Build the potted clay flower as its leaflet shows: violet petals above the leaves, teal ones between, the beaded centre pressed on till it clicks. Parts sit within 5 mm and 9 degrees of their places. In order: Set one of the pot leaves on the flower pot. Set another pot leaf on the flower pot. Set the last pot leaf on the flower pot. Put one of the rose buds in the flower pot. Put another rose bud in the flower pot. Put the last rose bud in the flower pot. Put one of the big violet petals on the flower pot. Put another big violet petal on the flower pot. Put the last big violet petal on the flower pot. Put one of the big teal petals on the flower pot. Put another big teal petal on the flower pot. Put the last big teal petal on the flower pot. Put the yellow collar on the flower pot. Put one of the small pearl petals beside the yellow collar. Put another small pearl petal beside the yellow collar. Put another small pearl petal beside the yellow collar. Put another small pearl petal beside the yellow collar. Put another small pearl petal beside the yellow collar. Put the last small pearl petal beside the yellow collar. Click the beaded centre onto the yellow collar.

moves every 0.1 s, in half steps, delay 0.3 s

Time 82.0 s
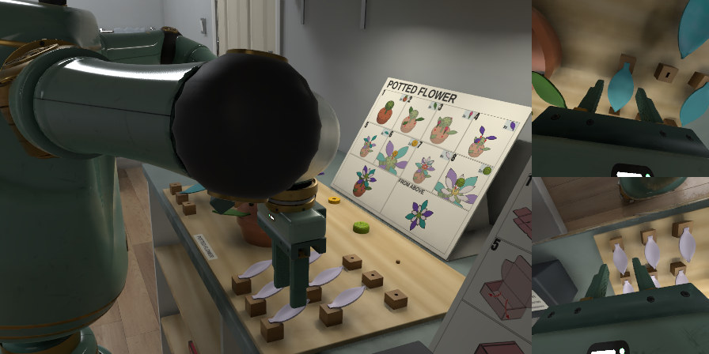C519 R507590395500600500464500593042e497516326 L495598514502600493464507593056e441522563

hold
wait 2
L500480500
L500462500
L498448501
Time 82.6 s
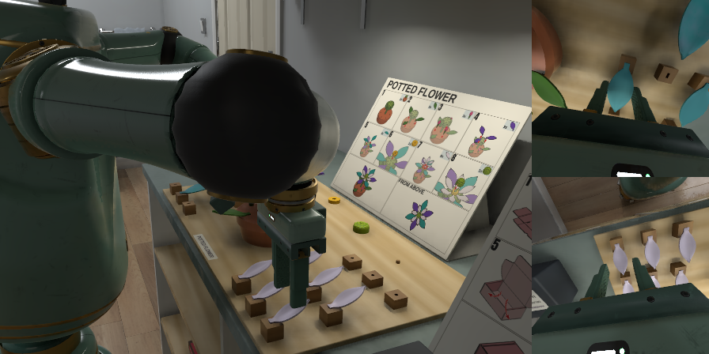C519 R507590395500600500464500593042e497516326 L495598514502600493463507593040e442522563

L498440507
L496418518500500500500
L496398525502500499500
L507384510
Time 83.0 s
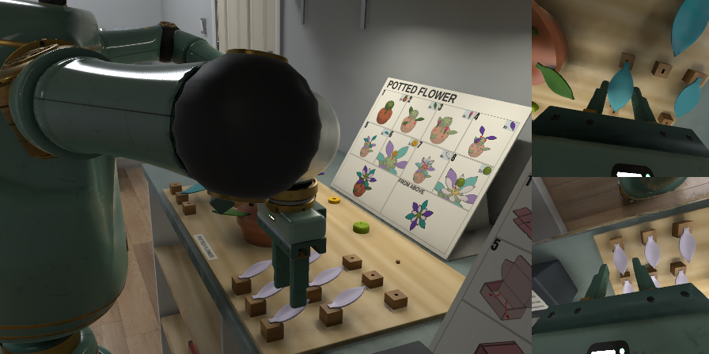C519 R507590395500600500464500593042e497516326 L495590514503600493463507593040e440516564

L524388482502500499500
L546416441502500499500
L562446409502500496500
L567468392
